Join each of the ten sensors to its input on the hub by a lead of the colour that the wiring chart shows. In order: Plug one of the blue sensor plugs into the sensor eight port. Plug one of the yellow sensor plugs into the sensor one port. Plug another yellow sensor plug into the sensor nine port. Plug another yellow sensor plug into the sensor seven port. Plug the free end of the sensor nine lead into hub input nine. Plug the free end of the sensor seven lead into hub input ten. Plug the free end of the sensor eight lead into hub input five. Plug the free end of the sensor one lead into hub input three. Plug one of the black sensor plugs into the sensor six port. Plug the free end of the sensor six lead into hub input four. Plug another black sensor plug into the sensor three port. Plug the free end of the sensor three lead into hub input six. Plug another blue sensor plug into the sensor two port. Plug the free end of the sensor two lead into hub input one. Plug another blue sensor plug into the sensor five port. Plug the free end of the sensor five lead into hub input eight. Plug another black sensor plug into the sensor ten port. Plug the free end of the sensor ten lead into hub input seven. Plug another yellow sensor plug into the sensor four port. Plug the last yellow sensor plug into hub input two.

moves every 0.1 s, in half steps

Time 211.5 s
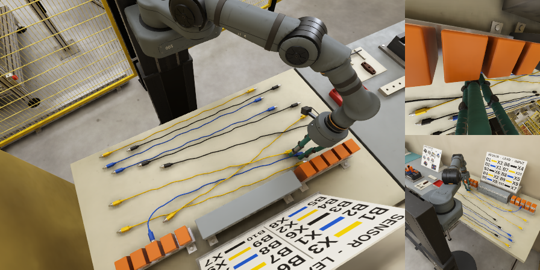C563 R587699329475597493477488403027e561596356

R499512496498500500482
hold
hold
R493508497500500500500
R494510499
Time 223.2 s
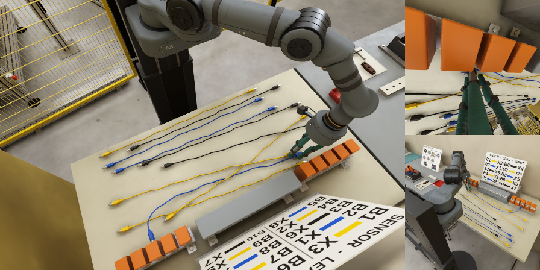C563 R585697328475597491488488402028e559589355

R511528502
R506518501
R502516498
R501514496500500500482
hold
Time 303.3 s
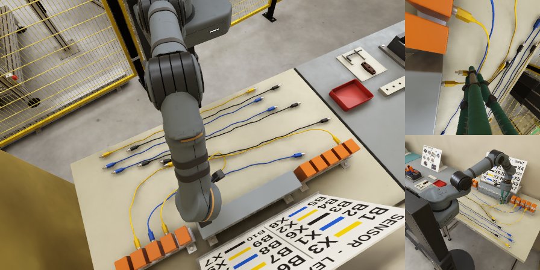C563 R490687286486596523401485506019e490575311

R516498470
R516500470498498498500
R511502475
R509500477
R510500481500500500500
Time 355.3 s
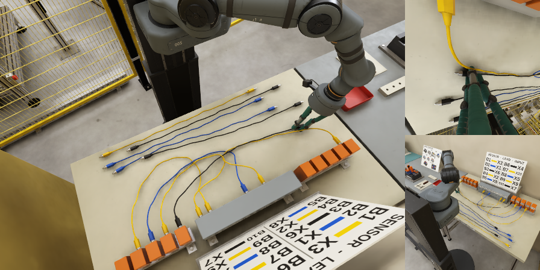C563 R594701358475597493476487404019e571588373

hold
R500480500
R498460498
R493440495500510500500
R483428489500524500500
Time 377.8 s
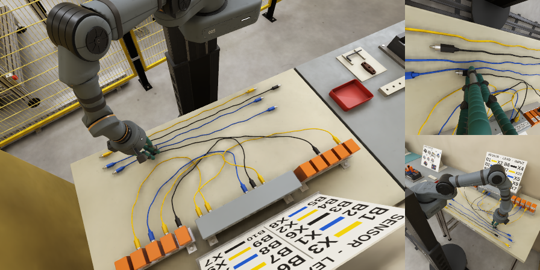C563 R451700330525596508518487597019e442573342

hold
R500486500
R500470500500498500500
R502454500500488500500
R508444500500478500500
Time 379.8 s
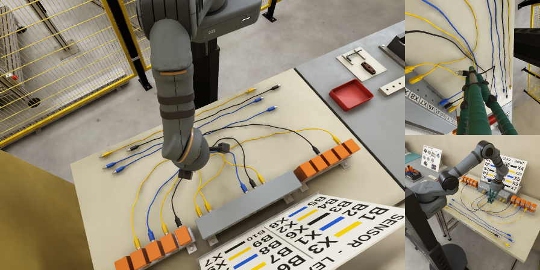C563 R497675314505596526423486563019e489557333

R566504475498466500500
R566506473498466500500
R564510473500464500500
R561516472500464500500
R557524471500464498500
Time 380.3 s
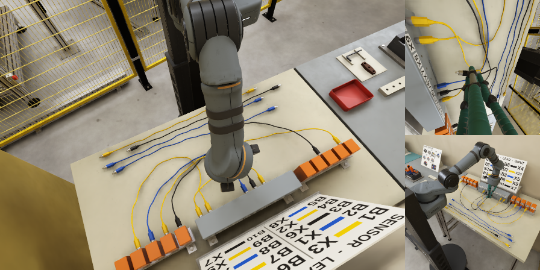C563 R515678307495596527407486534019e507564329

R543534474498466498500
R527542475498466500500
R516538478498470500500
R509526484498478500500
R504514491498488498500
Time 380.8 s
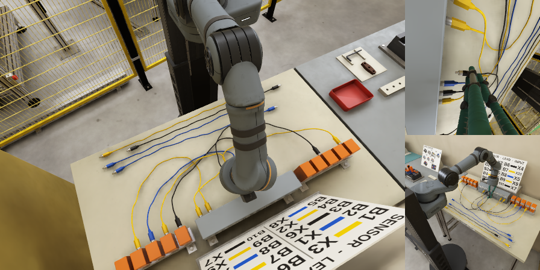C563 R521686302489596524401486508019e516575326

hold
hold
hold
R509498484502498500500
R515498468
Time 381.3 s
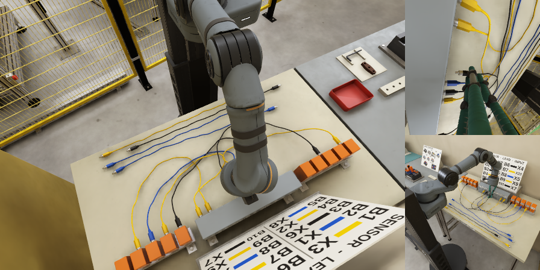C563 R522686299489596524401487506019e517577326

R515500468500500502500
R511502477
R510500481
R510500479
R511500477
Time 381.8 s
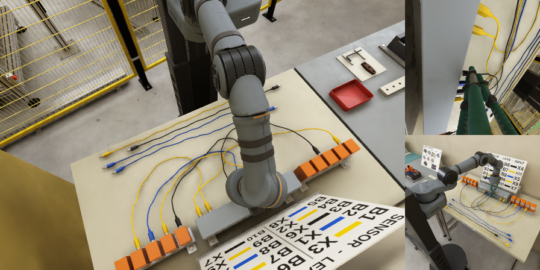C563 R524686294488596525401486507019e520585324

R513500475
R511500477
hold
R503500493496498499500
R497500503
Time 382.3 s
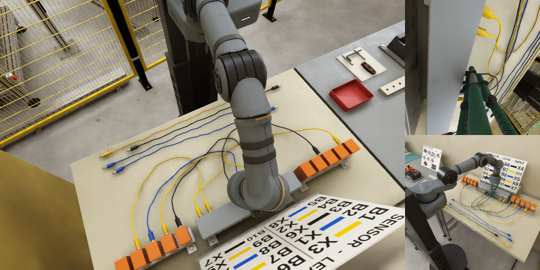C563 R525687293488596525401486506019e521587324

hold
R497498505
hold
hold
R497500505502500500510
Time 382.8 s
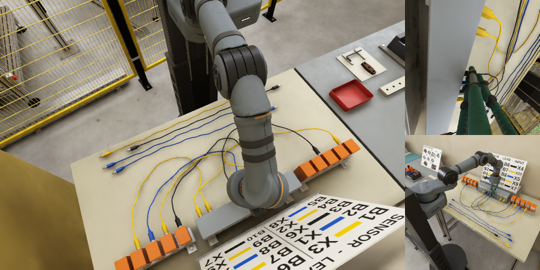C563 R525687293488596524401487506020e520584324

R497500505502500500506
hold
hold
R500496500
R498482502
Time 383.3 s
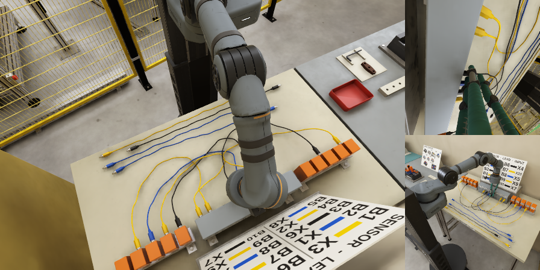C563 R524686293489596524401487506025e520584324

R495464507500498500500
R489450525500490500500
R486446546500480500505
R498460564500470500500
R515478577502464502500
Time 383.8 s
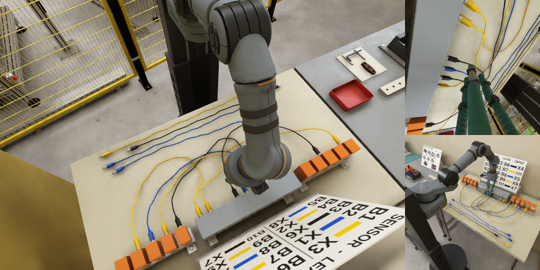C563 R523674304485597521401487489030e518566330

R530492579502464502500
R536496578502464502500e532462544
R536498578502464500500
R536498578502464500500
R539500575502464500500
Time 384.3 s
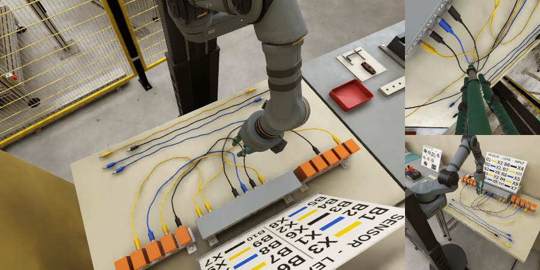C563 R532673326478597514412487455030e528555342

R543502574502464500500
R541502575502464500500
R539502575502464500500
R539504575502464500500
R541506575502464500500
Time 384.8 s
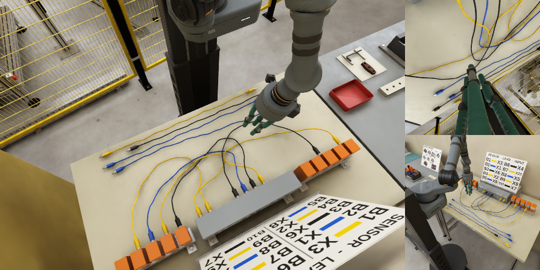C563 R543674346475597506432487428030e541550356

R543508572502464500500
R541510573500464500500
R541514573500464500500
R539520571502464500500
R534532562502464500500
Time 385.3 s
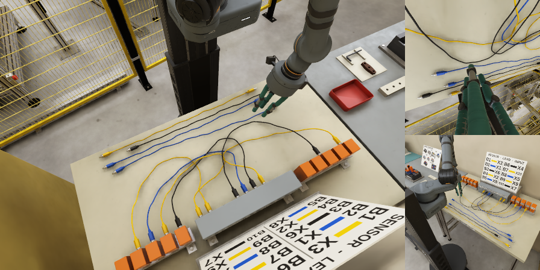C563 R554679366474596497461486409030e556550372

R530540551502464500500
R523538540502470500500
R517530529502476500500
R507518515
hold
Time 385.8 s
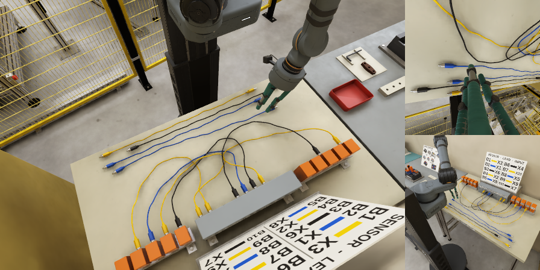C563 R559687374475596492481487403030e565557382

R500500498500500498500
hold
R500498500500500500500
hold
R500500500
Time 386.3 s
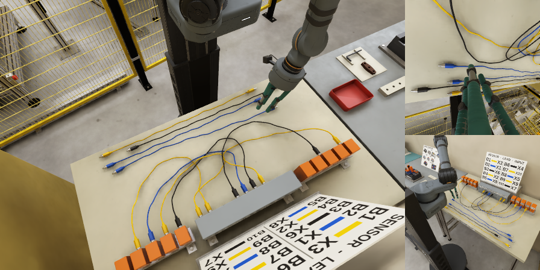C563 R559686374475596492481487403030e564557382

R500504502
R512516510500496500500
R526528517500494500500
R536538523500492500500
R536544523500490500500
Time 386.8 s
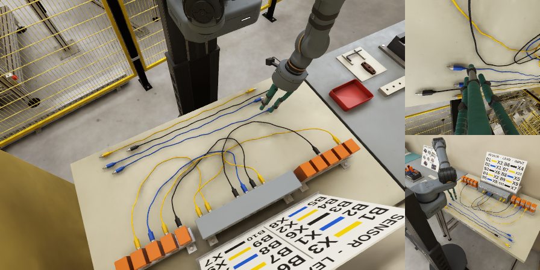C563 R564693377475596490486487402030e570563385

R524542515502490500500
R512536508502492498500
R507526503
R504516501
hold
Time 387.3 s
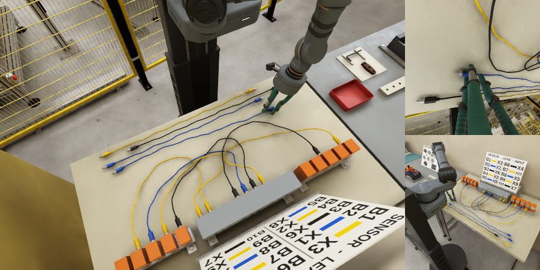C563 R567701379476597490491487401030e574571387

R500502500500500500500
R500502500500500500479
hold
hold
hold
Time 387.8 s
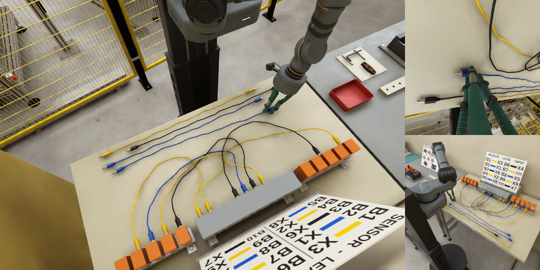C563 R567701379476597490491487401020e574571387

R500500500
hold
hold
hold
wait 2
R500488500
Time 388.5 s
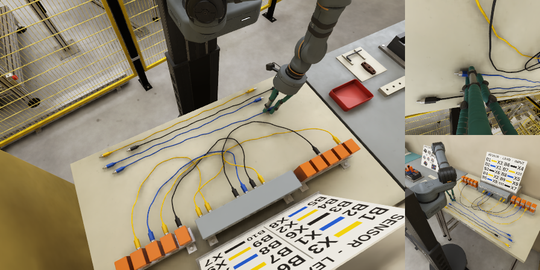C563 R567701379476597490491487401019e574571387

R500476500500502500500
R500464500500510500500
R502454498502520502500
R507448494504530501500e484458475
R512446489504534501500e479458472
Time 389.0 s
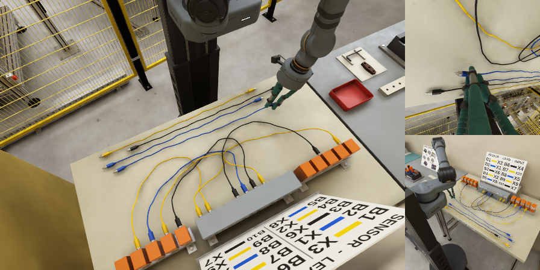C563 R568690379475597494477488403019e571561384

R517448484504536501500
R522450481504536501500
R529458475504536501500
R534466468504536501500
R537474465502536502500
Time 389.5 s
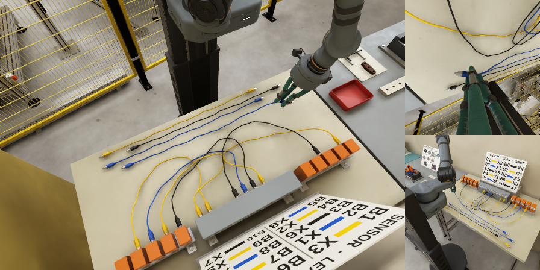C563 R575678373475597507446492416019e567554375

R541482462502536502500
R543490462502534500500
R544494459504534499500
R544498459504536499500
R544500459502536500500
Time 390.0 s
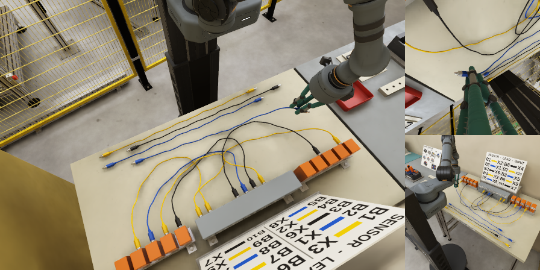C563 R586674362478596519421494439019e569558365

R542502460502534500500
R543504462502534500500
R542510460502536500500
R542516460502536500500
R537526463502536498500
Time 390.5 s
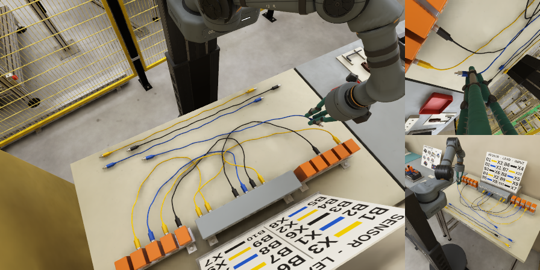C563 R598676352485595527405494468019e572568357

R531534466502536498500
R524538472503536497500
R519536475502534500500
R514530480502528500500
R510522488502522498500
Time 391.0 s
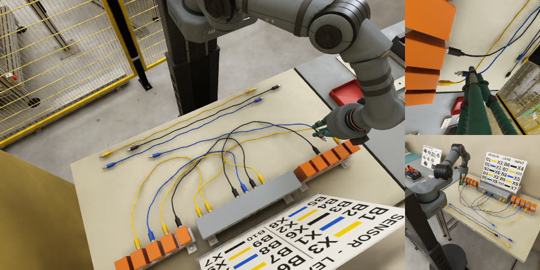C563 R604685344494594534400494499019e572581350

R505512493500514498500
hold
R500500500
hold
R502500498
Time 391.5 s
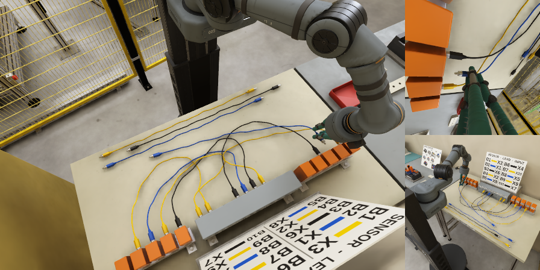C563 R605687344497594534400495505019e571582349

R507500484498498498500
R514502472495496497500
R514502472496498499500
R511500477
R508500480
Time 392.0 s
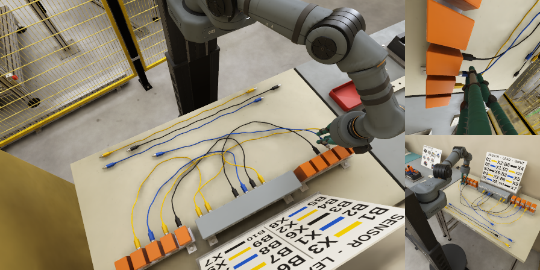C563 R608687338498595532400496504019e572586348

R508500480
R509500475
R510500473
R509502475
hold
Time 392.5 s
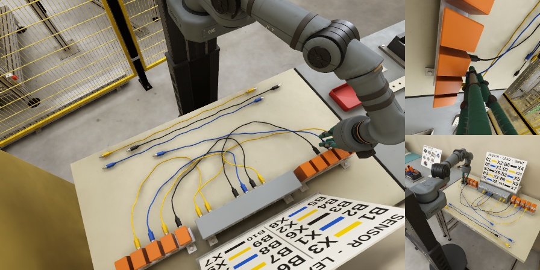C563 R609687335497594533400495504019e574593348

R503500493
R498500502495500497500
R497500505
hold
hold
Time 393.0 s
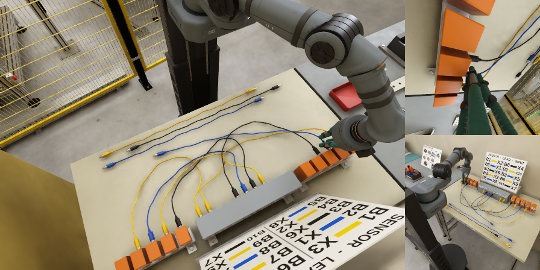C563 R609687335498595531400497504019e573588348

hold
hold
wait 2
R499500504500500502510
R499500504500500502506
hold
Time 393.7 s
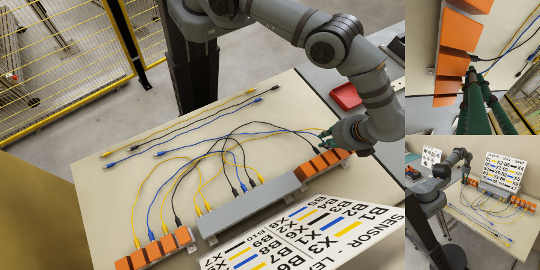C563 R609687336498595531400496504025e573588348

hold
R500496500
R497478505
R494456510
R475444526500510500500
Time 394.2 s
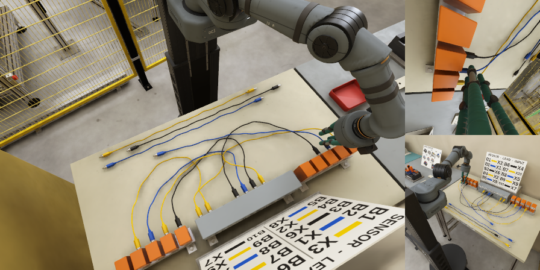C563 R608683337498595531400496504025e572583349

R450446540502522502505
R420462534502530502500
R398480519503534503500e418432492
R389492506503536503500
R388496503503538503500
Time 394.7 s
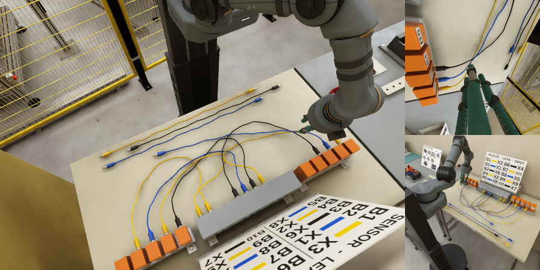C563 R587674343505595530405495531030e554560348

R390498502503538503500
R389500500503538505500
R389500498503536505500
R391500498501536504500
R391500498501536504500
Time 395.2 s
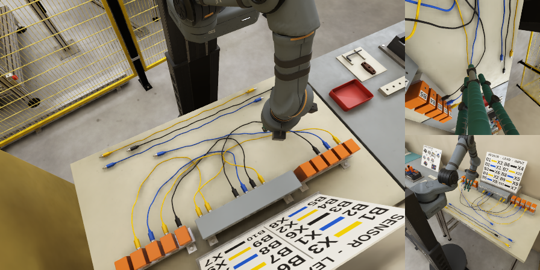C563 R557674343513595528422492562030e531551345

R390500496501536504500
R390502496503536503500
R390502496503536503500
R390502494501536506500
R390504496501536506500
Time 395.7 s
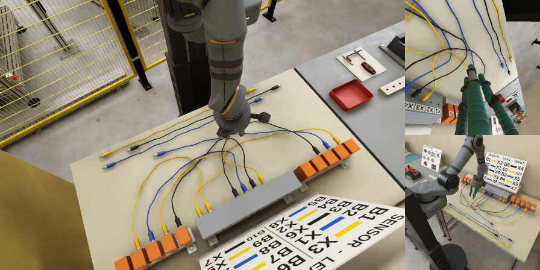C563 R527674342519595523449489585030e506547342

R391504498501538504500
R390506496501538504500
R388508496501536504500
R390510496501536504500
R392512495501536504500
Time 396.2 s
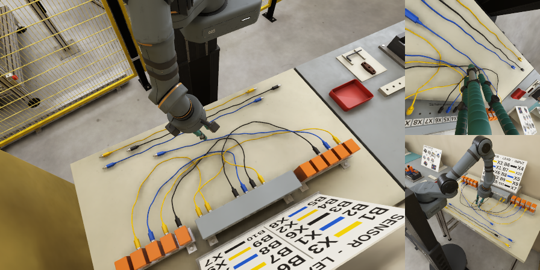C563 R497676340524596516482488598030e479548343

R392516493501536506500
R400528494501536506500
R415538495501536504500
R436542496499532504500
R454538498499524504500
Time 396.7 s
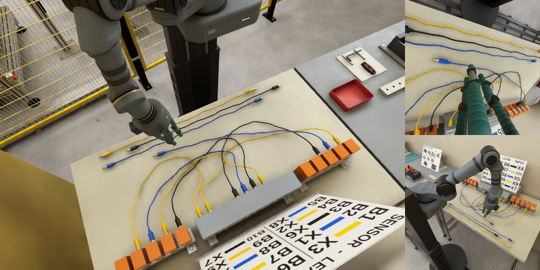C563 R472684339526596509515487598030e457555345

R477524499499512504500
R493508497498504502500
hold
R500500500500500500500
R500500500
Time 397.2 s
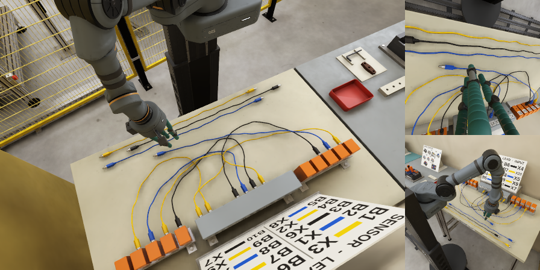C563 R469687339525597507521487597030e454558345

hold
R500500498
R490510490
R477524479
R470536474500498500500
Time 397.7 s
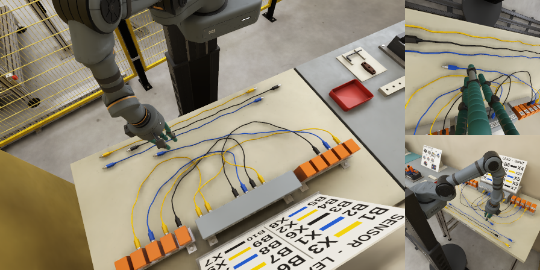C563 R467690337525597508521487597030e452561343

R467540473
R475538481500498500500
R485534489
R493526495
R496516499498500502500
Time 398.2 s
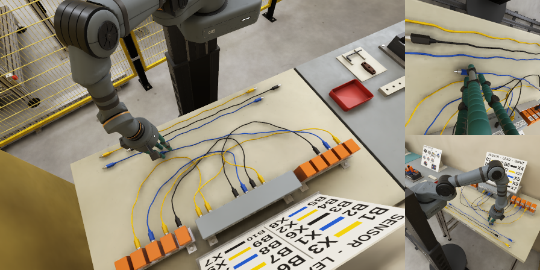C563 R461699332525596509519486597030e448571341

R498508498
R500502500
hold
R500500500500500500480
hold
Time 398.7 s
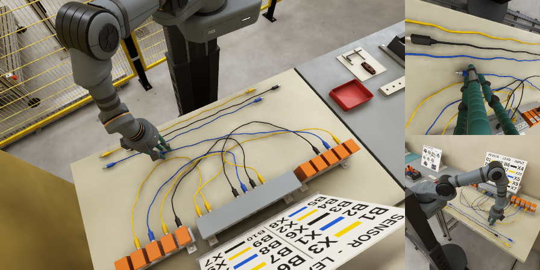C563 R461700332525597508520487597029e448572340

hold
hold
hold
hold
hold
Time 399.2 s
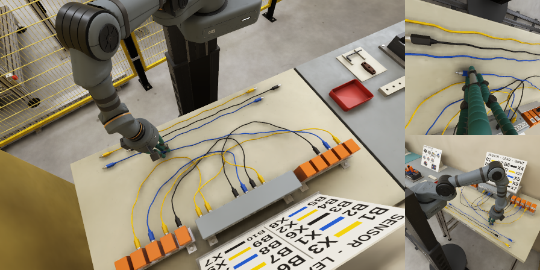C563 R461700332525597508520487597019e448572340

hold
R500482500
R500462500500498500500
R506444501500488500500
R515434503500478500500
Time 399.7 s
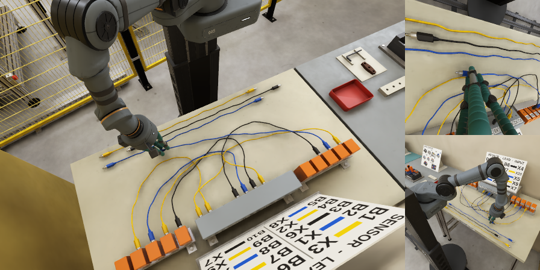C563 R461693332524597508516488598019e450565342

R531428499502470500500
R547430498502466500500
R567448495502464500500e564458504
R581466494502462500500
R587480493502462500500
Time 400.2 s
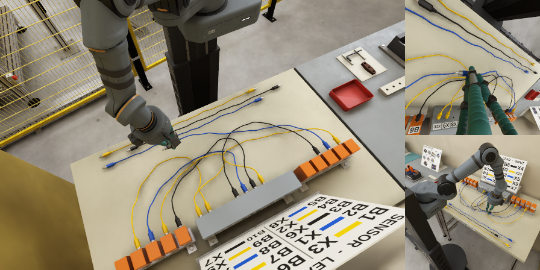C563 R475677332520597516485487598019e465552343

R588486492502464500500
R591492494500464500500
R589494494500464498500
R587494495500464498500
R587496493500466500500
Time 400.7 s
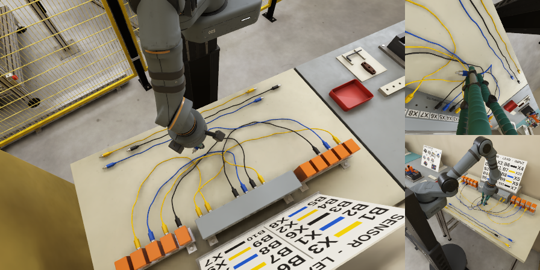C563 R499675330514597522453487587019e487550339

R588498491500466500500
R590500492500464498500
R588500492500464498500
R587502493500464500500
R587502493500464500500
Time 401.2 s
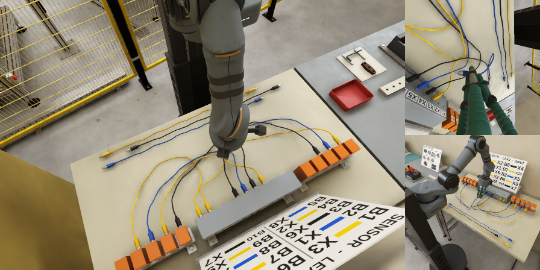C563 R523674328506597525426487566019e509552338

R588504492500464500500
R588506491500466498500
R586506489500466498500
R586510489500464500500
R581518486498464500500
